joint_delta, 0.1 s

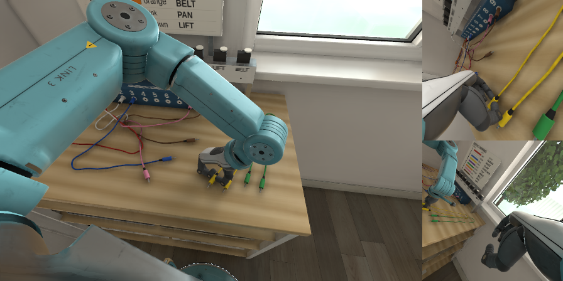R joints 80 96 -45 126 115 -55 -6, 433 -303 255, 16 23 -96, 76 59 27, 10, tips 17 29 106, 18 65 107, 6 44 74. L joints 109 9 -116 107 99 -98 168, 377 105 -1, -29 -3 -96, -20 -98 9, 2, tips 17 -33 106, 19 -56 108, 6 -44 74. Torso joints 205. Base. Camera 182 28 450, 56 23 -79, 38 -92 0

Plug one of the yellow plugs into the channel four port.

R500500500500500500500501t500500500i500500500m500500500 L511505510507512491500498t502489494i502508495m500500498 B500500500
